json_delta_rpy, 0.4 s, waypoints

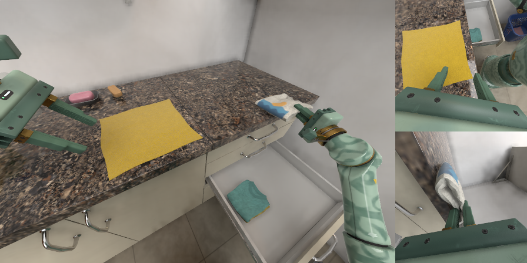R 632 -371 448, 98 21 1, -1 0 100, 10. L 416 238 544, 20 -51 -83, -98 -16 -14, 60. Base. Head 0 46. Camera 228 0 743, 70 0 -72, 0 -100 0

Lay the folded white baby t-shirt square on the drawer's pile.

{"right": {"position": {"x": -64.8, "y": -16.8, "z": 46.1}, "rotation": {"roll": -0.1, "pitch": -0.2, "yaw": 0.0}, "grip": 0.05}, "left": {"position": {"x": -0.3, "y": -0.1, "z": 0.3}}, "base": {"forward": -0.1, "left": 0.0, "turn_left": 0.0}, "head": {"pan": -0.1, "tilt": 0.0}}
